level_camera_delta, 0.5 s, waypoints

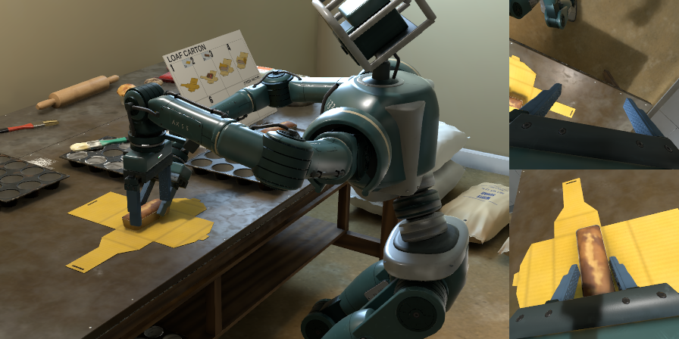R -249 823 1767, -37 74 -57, -84 0 54, 54. L -197 644 1390, 0 100 0, -35 0 -94, 110. Base. Camera 851, 0 38 93, 100 0 0

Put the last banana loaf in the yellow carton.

R500501501500500500500 L500500500
